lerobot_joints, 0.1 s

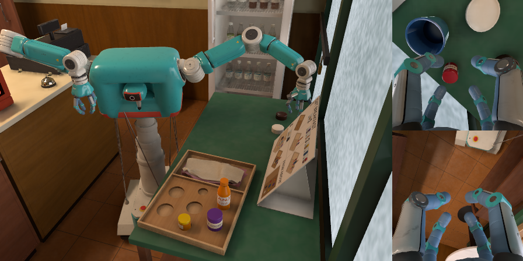R joints 129 66 -95 125 125 -78 21, 329 -164 221, 0 -1 -100, 54 84 -1, 32, tips 0 -22 123, 23 0 123, 0 23 123, -23 0 123. L joints 59 125 -93 74 -54 71 -143, 177 776 105, -1 0 -100, -13 -99 0, 54, tips 0 34 123, 34 0 123, 0 -34 123, -34 0 123. Torso joints 349. Base. Camera 1438 331 841, -83 -3 -55, -2 100 -3
{"right_j1.pos": 128.7, "right_j2.pos": 65.7, "right_j3.pos": -94.9, "right_j4.pos": 125.2, "right_j5.pos": 124.7, "right_j6.pos": -77.8, "right_j7.pos": 20.5, "right_grip.pos": 26, "right_thumb_x.pos": 0.0, "right_thumb_y.pos": -22.5, "right_thumb_z.pos": 122.8, "right_index_x.pos": 23.0, "right_index_y.pos": 0.0, "right_index_z.pos": 123.0, "right_middle_x.pos": 0.0, "right_middle_y.pos": 23.2, "right_middle_z.pos": 123.2, "right_ring_x.pos": -22.9, "right_ring_y.pos": 0.0, "right_ring_z.pos": 122.8, "left_j1.pos": 58.7, "left_j2.pos": 124.8, "left_j3.pos": -93.3, "left_j4.pos": 73.8, "left_j5.pos": -53.6, "left_j6.pos": 70.8, "left_j7.pos": -142.8, "left_grip.pos": 43, "left_thumb_x.pos": 0.0, "left_thumb_y.pos": 33.8, "left_thumb_z.pos": 123.2, "left_index_x.pos": 33.7, "left_index_y.pos": 0.0, "left_index_z.pos": 123.0, "left_middle_x.pos": 0.0, "left_middle_y.pos": -34.0, "left_middle_z.pos": 123.4, "left_ring_x.pos": -33.7, "left_ring_y.pos": 0.0, "left_ring_z.pos": 123.4, "t1.pos": 348.7, "forward.pos": 0.0, "left.pos": 0.0, "turn_left.pos": 0.0}

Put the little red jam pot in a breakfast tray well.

{"right_j1.pos": 128.7, "right_j2.pos": 65.7, "right_j3.pos": -94.9, "right_j4.pos": 125.2, "right_j5.pos": 124.7, "right_j6.pos": -77.9, "right_j7.pos": 20.5, "right_grip.pos": 26, "right_thumb_x.pos": 0.0, "right_thumb_y.pos": -22.4, "right_thumb_z.pos": 122.9, "right_index_x.pos": 23.5, "right_index_y.pos": 0.0, "right_index_z.pos": 123.6, "right_middle_x.pos": 0.0, "right_middle_y.pos": 23.1, "right_middle_z.pos": 123.3, "right_ring_x.pos": -23.5, "right_ring_y.pos": 0.0, "right_ring_z.pos": 122.9, "left_j1.pos": 58.3, "left_j2.pos": 120.0, "left_j3.pos": -97.8, "left_j4.pos": 62.5, "left_j5.pos": -48.8, "left_j6.pos": 71.4, "left_j7.pos": -151.1, "left_grip.pos": 43, "left_thumb_x.pos": 0.0, "left_thumb_y.pos": 34.0, "left_thumb_z.pos": 123.2, "left_index_x.pos": 33.0, "left_index_y.pos": 0.0, "left_index_z.pos": 122.9, "left_middle_x.pos": 0.0, "left_middle_y.pos": -34.1, "left_middle_z.pos": 123.3, "left_ring_x.pos": -33.8, "left_ring_y.pos": 0.0, "left_ring_z.pos": 123.4, "t1.pos": 348.7, "forward.pos": 0.0, "left.pos": 0.0, "turn_left.pos": 0.0}
